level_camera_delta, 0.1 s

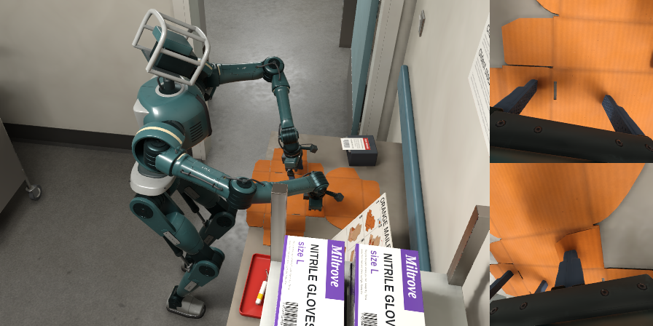R 228 1386 1282, 4 93 36, -12 37 -92, 0. L 176 1394 1448, 18 98 -6, -30 0 -95, 110. Base. Camera 1410, -2 67 74, 100 3 0

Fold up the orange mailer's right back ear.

R501489494500500500501 L496517501500500502500 B500500500
